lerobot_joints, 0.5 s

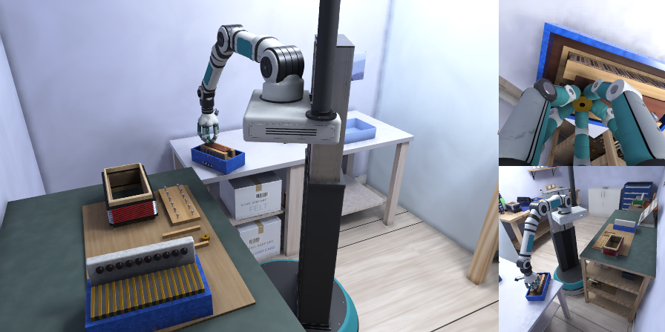R joints 55 76 63 0 40 -164, 434 -528 778, 0 0 -100, -34 94 0, 18, tips 0 -17 146, 17 -5 146, 10 15 146, -10 13 146, -16 -5 146. Torso joints 800. Base. Camera 36 1231 1510, 10 -89 -44, -99 -10 -1
{"j1.pos": 54.7, "j2.pos": 76.4, "j3.pos": 63.0, "j4.pos": -0.3, "j5.pos": 40.4, "j6.pos": -164.5, "grip.pos": 11, "thumb_x.pos": 0.0, "thumb_y.pos": -16.6, "thumb_z.pos": 145.8, "index_x.pos": 16.8, "index_y.pos": -5.3, "index_z.pos": 145.7, "middle_x.pos": 10.5, "middle_y.pos": 14.5, "middle_z.pos": 145.9, "ring_x.pos": -9.8, "ring_y.pos": 13.3, "ring_z.pos": 145.7, "little_x.pos": -16.2, "little_y.pos": -4.9, "little_z.pos": 145.8, "t1.pos": 800.3, "forward.pos": 0.0, "left.pos": 0.0, "turn_left.pos": 0.0}

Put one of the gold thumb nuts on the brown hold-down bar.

{"j1.pos": 54.7, "j2.pos": 76.8, "j3.pos": 62.6, "j4.pos": -0.2, "j5.pos": 40.3, "j6.pos": -164.5, "grip.pos": 2, "thumb_x.pos": 0.0, "thumb_y.pos": -4.4, "thumb_z.pos": 139.3, "index_x.pos": -1.1, "index_y.pos": -1.8, "index_z.pos": 135.7, "middle_x.pos": -3.0, "middle_y.pos": -0.1, "middle_z.pos": 134.0, "ring_x.pos": 2.1, "ring_y.pos": -0.8, "ring_z.pos": 134.7, "little_x.pos": 1.9, "little_y.pos": 2.8, "little_z.pos": 133.8, "t1.pos": 800.2, "forward.pos": 0.0, "left.pos": 0.0, "turn_left.pos": 0.0}
